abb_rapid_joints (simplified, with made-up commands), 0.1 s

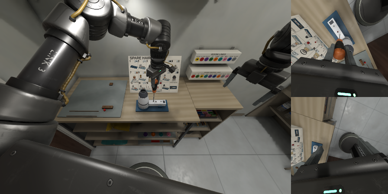R joints 141 35 -133 111 -68 34 -157, 484 -310 341, 0 0 -100, -73 -69 0, 110. L joints 118 -1 -128 78 -57 35 46, 583 55 234, 0 -1 -100, -82 57 0, 31. Torso joints 748. Base. Camera 125 16 641, 64 14 -76, 21 -98 0
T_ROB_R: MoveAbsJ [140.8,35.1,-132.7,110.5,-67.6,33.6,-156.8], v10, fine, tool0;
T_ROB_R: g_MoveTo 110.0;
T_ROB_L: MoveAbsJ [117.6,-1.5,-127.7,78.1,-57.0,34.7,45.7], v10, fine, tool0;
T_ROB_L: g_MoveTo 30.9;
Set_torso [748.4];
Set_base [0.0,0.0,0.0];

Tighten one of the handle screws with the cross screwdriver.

T_ROB_R: MoveAbsJ [140.6,35.0,-132.8,110.3,-67.6,33.6,-156.9], v10, fine, tool0;
T_ROB_L: MoveAbsJ [118.0,-2.0,-129.5,78.5,-54.9,35.3,20.2], v80, fine, tool0;
T_ROB_L: g_MoveTo 0.2;
